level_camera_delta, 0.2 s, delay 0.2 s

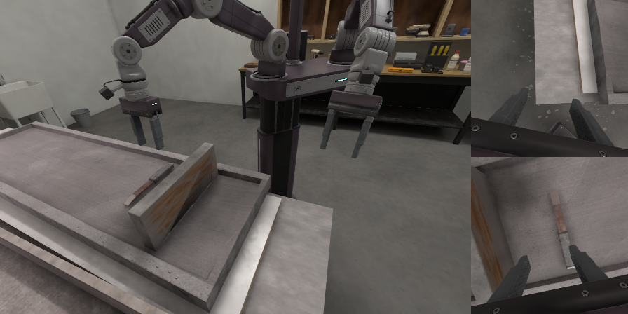R -291 317 580, -3 100 -7, -90 0 44, 66. L 258 316 483, -26 91 -33, -78 0 63, 70. Camera 540, -4 56 83, 100 7 0

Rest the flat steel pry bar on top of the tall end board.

R471571528508501497500 L500500501
